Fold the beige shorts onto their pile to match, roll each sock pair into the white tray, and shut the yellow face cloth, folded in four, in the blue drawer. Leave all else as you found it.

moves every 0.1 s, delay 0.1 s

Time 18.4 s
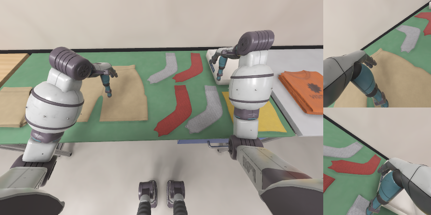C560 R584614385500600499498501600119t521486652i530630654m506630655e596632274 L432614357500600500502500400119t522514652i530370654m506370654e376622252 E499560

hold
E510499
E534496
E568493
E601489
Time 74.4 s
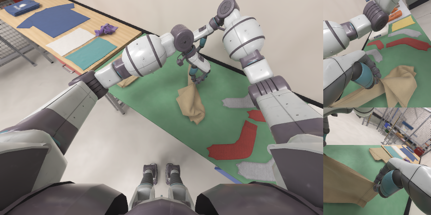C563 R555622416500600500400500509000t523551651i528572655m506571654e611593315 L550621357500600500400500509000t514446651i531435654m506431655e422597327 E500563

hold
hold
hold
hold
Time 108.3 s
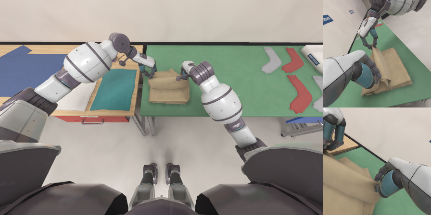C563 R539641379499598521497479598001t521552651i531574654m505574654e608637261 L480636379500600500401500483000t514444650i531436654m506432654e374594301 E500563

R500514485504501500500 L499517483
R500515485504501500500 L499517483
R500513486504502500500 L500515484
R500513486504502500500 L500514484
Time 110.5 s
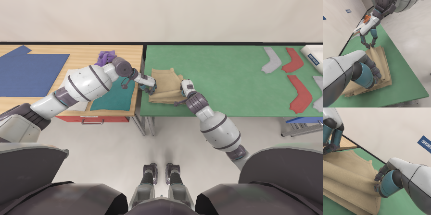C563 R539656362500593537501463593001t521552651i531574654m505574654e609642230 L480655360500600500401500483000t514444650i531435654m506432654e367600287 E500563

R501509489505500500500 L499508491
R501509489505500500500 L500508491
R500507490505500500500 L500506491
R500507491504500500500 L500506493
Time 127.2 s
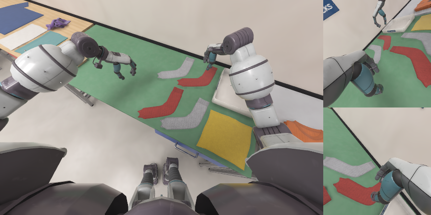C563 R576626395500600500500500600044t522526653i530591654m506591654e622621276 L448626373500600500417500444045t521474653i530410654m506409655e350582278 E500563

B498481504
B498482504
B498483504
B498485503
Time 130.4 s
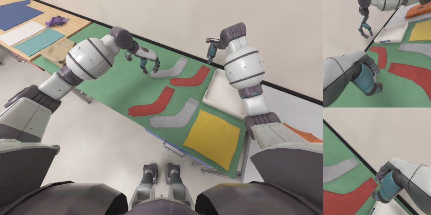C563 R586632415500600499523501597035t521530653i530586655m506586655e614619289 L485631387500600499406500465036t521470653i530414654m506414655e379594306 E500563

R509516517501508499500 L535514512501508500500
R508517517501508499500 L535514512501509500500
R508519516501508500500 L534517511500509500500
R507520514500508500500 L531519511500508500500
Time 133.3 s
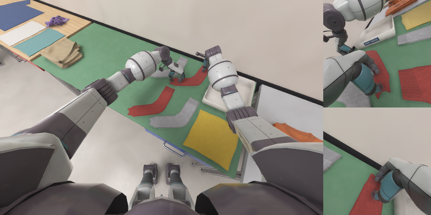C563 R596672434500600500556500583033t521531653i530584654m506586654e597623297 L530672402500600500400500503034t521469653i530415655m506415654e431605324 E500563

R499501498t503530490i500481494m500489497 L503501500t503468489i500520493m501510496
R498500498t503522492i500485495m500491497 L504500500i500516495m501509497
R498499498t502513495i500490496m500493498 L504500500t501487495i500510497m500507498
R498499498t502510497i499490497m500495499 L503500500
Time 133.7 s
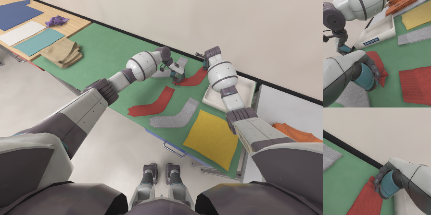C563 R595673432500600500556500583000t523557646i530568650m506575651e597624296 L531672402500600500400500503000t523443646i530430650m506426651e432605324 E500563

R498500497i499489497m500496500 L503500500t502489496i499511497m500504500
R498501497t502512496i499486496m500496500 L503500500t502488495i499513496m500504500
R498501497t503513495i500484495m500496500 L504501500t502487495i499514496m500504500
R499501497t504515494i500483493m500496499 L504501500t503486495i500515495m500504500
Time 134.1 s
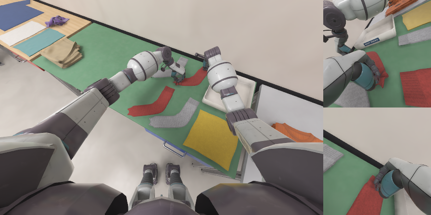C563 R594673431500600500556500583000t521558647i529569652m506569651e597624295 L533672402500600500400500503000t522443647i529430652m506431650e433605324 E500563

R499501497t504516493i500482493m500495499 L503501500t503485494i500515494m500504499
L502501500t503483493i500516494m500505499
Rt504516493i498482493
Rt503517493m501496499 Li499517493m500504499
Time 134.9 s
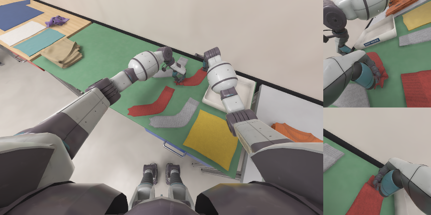C563 R594673430500600500556500583000t521558648i532567653m506565651e597625294 L534672402500600500400500503000t522442649i530431653m507436651e434605324 E500563

R500499501t504520491 L500500500t504480491
R500492500i500479491m501495498 L499492500m500504498
R500483500t505521490i500478490 L499483500t504479490
R499475500 L499475500
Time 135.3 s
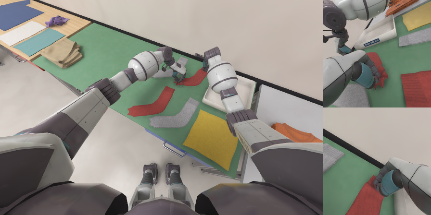C563 R594672430500600500556500583000t521558649i531567654m506564652e597625294 L534671401500600500400500503000t521443649i528431654m506437651e434605324 E500563

R499474499t504519491i493485493m500494498 L500474498i501520491
R499475497i493491496m500493497 L498475497
R498474497i495489495m500492497 L498475497
R498474497i498485493e506494503 L498474497e490489505
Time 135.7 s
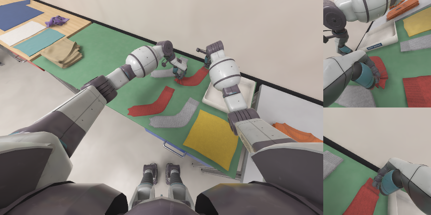C563 R593661430500600500556500583000t518563647i531560652m505566653e599623295 L534660401500600500400500503000t521442649i528431654m506437651e430602326 E500563

R497476496t507517492e506495503 L498475496
R496479494e505497501 L495478494
R494482493m502491496 L493483491
R496488495t506513494i498489495m501493497 L495489494
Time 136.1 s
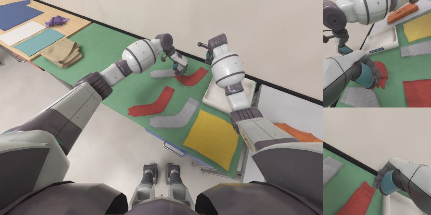C563 R592651428500600500556500583000t518563648i531559652m505566653e601622295 L532650399500600500400500503000t521442649i528431654m506437651e425599327 E500563

Rt504506497i499493497m501495498
R500502500t503499499i500498499m500498499
Rt502492502i500502502m500500501
Rt501488503i500506503m499502502
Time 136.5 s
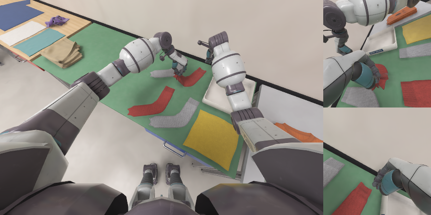C563 R591648426500600500556500583000t518562648i532560653m505566653e602622295 L531648398500600500400500503000t521442649i528431654m506437651e423598327 E500563

Rt500489503i501506503m499503502
Ri502506502
R499500500t501487503i502509503m499506501 L500500500
R498501500500501500500t501479502i501522503m500517501
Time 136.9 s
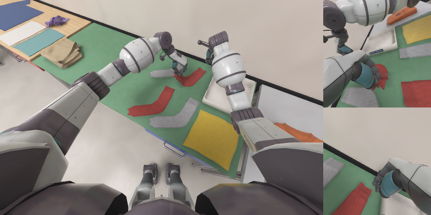C563 R591648427500600500556500583000t518552650i533565656m504569655e601622296 L531647398500600500400500503000t521442649i528431654m506437651e423598327 E500563

R497503500500502500500t501471502i500523501m500525501
R496504500500503500500t501475501i498522498m502517499
R496505499500503500500i498515498m501512499
R495506499500503500500t501495500i498508498m501506499
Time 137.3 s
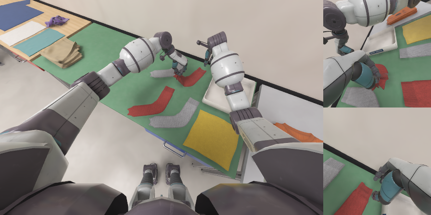C563 R590649427500600500558500582046t519524652i533589657m504591656e600622296 L531647398500600500400500503000t521442649i528431654m506437651e423598327 E500563

R495508499500503500500
R495509500500503500500i499500499m501501499 L500500500
R496510500500503500500t501500501
R496511499500504500500t502501501i499500500
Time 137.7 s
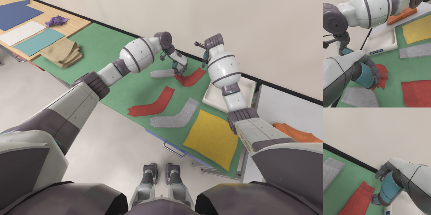C563 R588652426500600500561500579058t520519652i531597655m505597655e598623296 L531647398500600500400500503000t521442649i528431654m506437651e423598327 E500563

R496512499500504500500m500499500
R496512499500503500500t501501500
R496513499500503500500
R497513499
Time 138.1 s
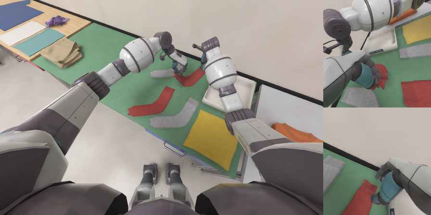C563 R586656426500600500565500576056t521520653i530597655m506596654e595625295 L531647398500600500400500503000t521442649i528431654m506437651e423598327 E500563

R497514500
R498514500
R498515499
R498514499
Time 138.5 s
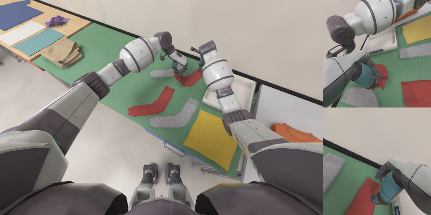C563 R585662426500600500567500575056t521520653i530597655m506596654e593626295 L531647398500600500400500503000t521442649i528431654m506437651e423598327 E500563

R498513500
R499512500
R499510500
R499507499
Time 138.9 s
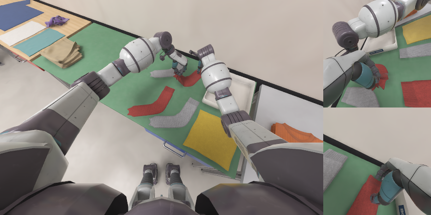C563 R584668426500600500566500575056t521520653i530597655m506596654e592628294 L531647398500600500400500503000t521442649i528431654m506437651e423598327 E500563

R500506500
R500507500
R500508500
R500507500
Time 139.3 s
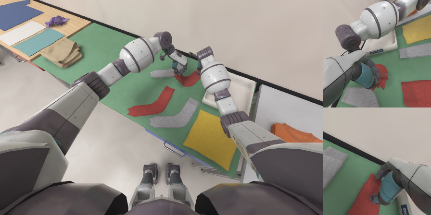C563 R584671426500600500566500575056t521520653i530597655m506596654e591628293 L531647398500600500400500503000t521442649i528431654m506437651e423598327 E500563

R500504500
hold
hold
Ri499499499
Rt500501500i499498499m500499500
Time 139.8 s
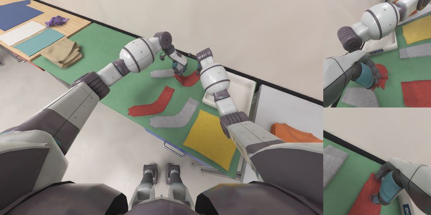C563 R584672426500600500566500575055t521520653i530596654m506596654e591629293 L531647398500600500400500503000t521442649i528431654m506437651e423598327 E500563

Rt500502500i500498500
R499501499t501512498i500492499m500496499
R499501498t502524496i500485498m500492498
Rt503533491i500478495m500488497
R499500499t502527493i500482496m500489498
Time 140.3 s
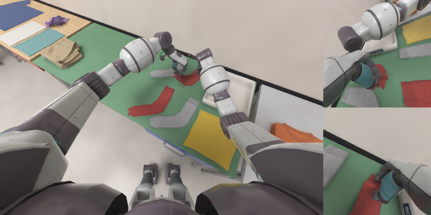C563 R584673425500600500566500575029t523537651i529584653m506589653e591629292 L531647398500600500400500503000t521442649i528431654m506437651e423598327 E500563

Rt501517495i500487497m500490499
R499500499t500506499i500493499m500493500
R499500499t499502501i500495500
R499500498t499500501m500497501
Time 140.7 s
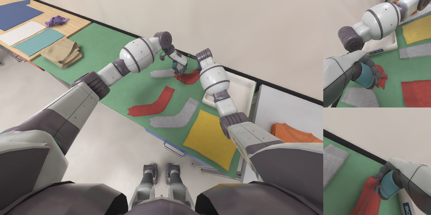C563 R583673425500600500566500575003t524553647i530574651m506578652e591629292 L531647398500600500400500503000t521442649i528431654m506437651e423598327 E500563

R498500499t499497502i500497500
R499501499t499497502i500498500m500499501e503499500
R498500499t499497502m500499501
R499500498t500504499i500496499m500497500
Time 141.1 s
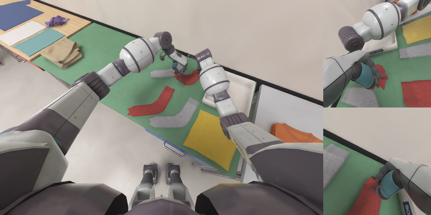C563 R583673424500600500566500575005t523549650i530572652m506576653e591629292 L531647398500600500400500503000t521442649i528431654m506437651e423598327 E500563

Rt501507498i500495499m500496499
R499501499t502516494i500489497m500494498
R499501499t502520492i499486495m501493497
R499501499t502522491i499484495m501493498
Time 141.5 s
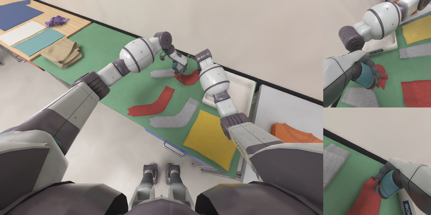C563 R582673424500600500566500575000t523550650i530570652m506571652e592629291 L531647398500600500400500503000t521442649i528431654m506437651e423598327 E500563

R499501498t503523490i499484494m500493498
R499502498t503523490i500483493
R499502498t503525490i500482493m500493498
R499502499t503525489
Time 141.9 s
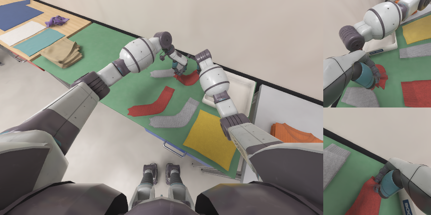C563 R582673423500600500566500575000t522551651i530570653m506568652e592630291 L531647398500600500400500503000t521442649i528431654m506437651e423598327 E500563

Rt503525489i499481493
Rt503526488i499480492m501493497
hold
Rt503527488m501493497
Ri499480492
hold
Rm500492497
hold
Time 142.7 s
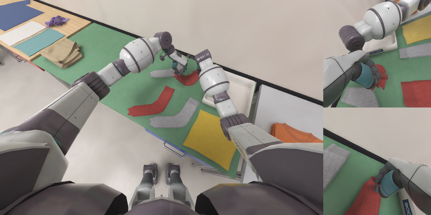C563 R582672423500600500566500575000t522550651i529569654m506567653e592630291 L531647398500600500400500503000t521442649i528431654m506437651e423598327 E500563

Ri500479491
R500498500t504528487 L500499500
R501492499 L500498500
R501485499 L500497500
R501480499 L500496500
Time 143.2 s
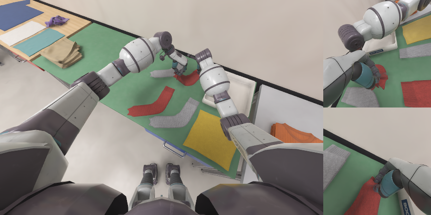C563 R582670422500600500566500575000t522550651i530569654m506566653e592630291 L531647398500600500400500503000t521442649i528431654m506437651e423598326 E500563

R501479499 L499496499
R501479499 L499496498
R501478500 L498496498
R501477499 L498496498
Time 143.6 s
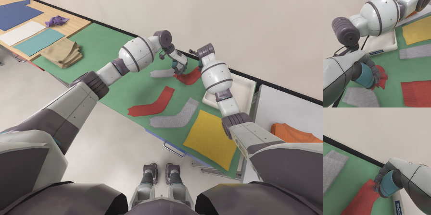C563 R582662422500600500566500575000t522550651i530569654m506566653e593629292 L531645397500600500400500503000t521442649i528431654m506437651e422598327 E500563

R501477499 L498496497
R500479499 L498496496
R499480499e505494505 L497495496
R499482498 L496495496
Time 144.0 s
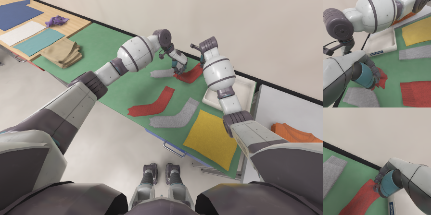C563 R582652422500600500566500575000t522550651i530569654m506566653e594627293 L530643396500600500400500503000t521442649i528431654m506437651e421597327 E500563

R498483497500499500500 L494494495
R495484495500498500500 L493494492
R492485491500497500500 L490493488
R488485487499497500500 L486493484
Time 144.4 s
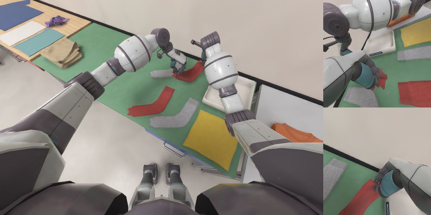C563 R581645420500600501565499576000t522550651i530569654m506566653e596626294 L527641393500600500400500503000t521442649i528431654m506437651e417597326 E500563

R484486483499497500500 L482492480
R480486480500497500500m500493496 L480492477
R477488477500496500500 L477493475
R476489475499496500500 L475493473
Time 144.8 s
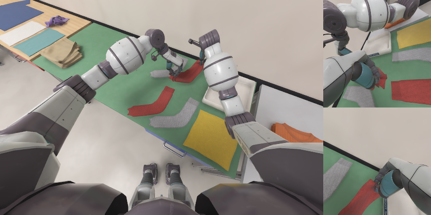C563 R574639413500600501562499579000t522550651i530569654m506566653e596627292 L520637385500600501400500503000t521442649i528431654m506437651e408598322 E500563

R475490474499497500500 L475494472
R474493473499497500500 L474495471
R474497473499497500500e498507491 L474497472e468498482
R475498475499497500500 L475498473499499500500
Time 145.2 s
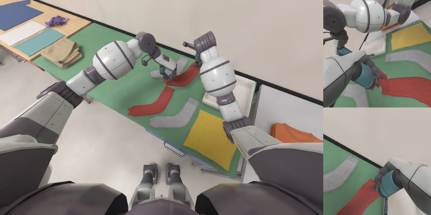C563 R563635402500600501557499582000t522550651i530569654m506566652e595631287 L509635373500600501400500503000t521442649i528431654m506437651e395599314 E500563

R475500476499497500500 L475500473
R475501475499496500500 L475501472499498500500
R475500475499497500500 L474501472499497500500
R474501474499497500500 L474501472499497500500
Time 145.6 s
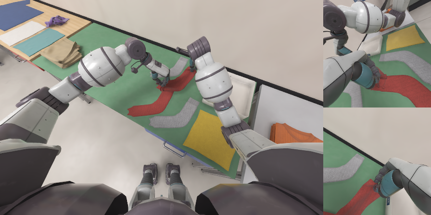C563 R553635391500600501553499585000t522550651i530569654m506566652e593634283 L499635361500600501400500501000t521442649i528431654m506437651e382598305 E500563

R473501474499497500500 L474501472499498500500
R473502474499497500500 L474501472499498500500
R473502475e492507492 L474502472499497500500
R473502475500498500500 L474502473499497500500
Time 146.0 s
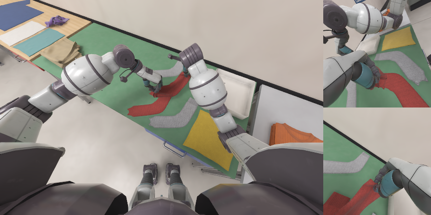C563 R542635381500600500550499587000t522550651i530569654m506566652e590638278 L488635350500600500400500497000t521442649i528431654m506437651e369597294 E500563

R474503475499497500500 L474503473499498500500
R475503475499497500500 L475503473499498500500
R475503477 L476503474500498500500
R476503477500498500500 L477503475500498500500
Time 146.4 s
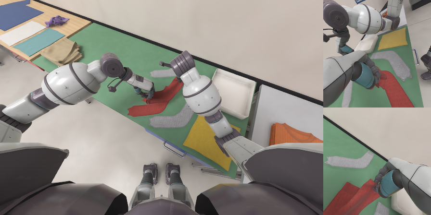C563 R531636370500600500547499588000t522550651i530569654m506566652e586641275 L477636339500600500400500493000t521442649i528431654m506437651e358592282 E500563

R477504479 L478504477499498500500
R479504480499498500500e493504494 L480504478
R480504481499498500500e493504495 L481504480499499500500
R482504483e493504495 L483503482500498500500
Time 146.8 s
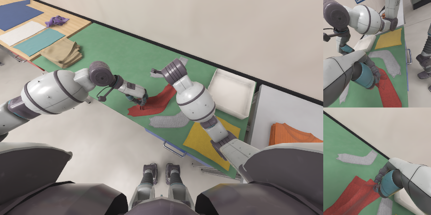C563 R522638362500600500545499589000t522550651i530569654m506566652e582643271 L468638329501600500400501491000t521442649i528431654m506437651e348587270 E500563

R487503488 L488503487
R494501495 L494501494
R499500500499499500500 L499500499
R501501501
